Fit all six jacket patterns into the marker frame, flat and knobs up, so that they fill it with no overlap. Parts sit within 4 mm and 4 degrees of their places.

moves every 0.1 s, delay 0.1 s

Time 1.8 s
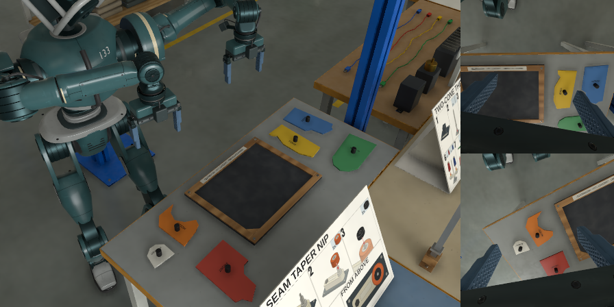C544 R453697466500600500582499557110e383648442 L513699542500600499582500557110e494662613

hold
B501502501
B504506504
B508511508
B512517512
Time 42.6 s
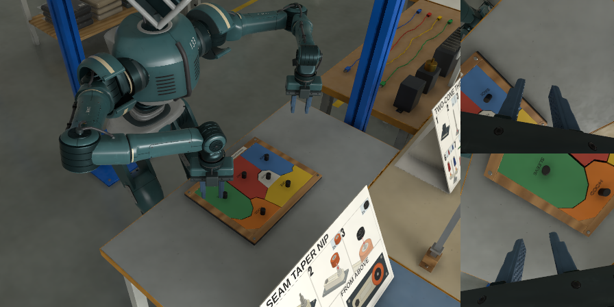C544 R490732446501600500600499504036e420666422 L562732539501600499600499496036e560686614

hold
hold
hold
hold
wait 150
done
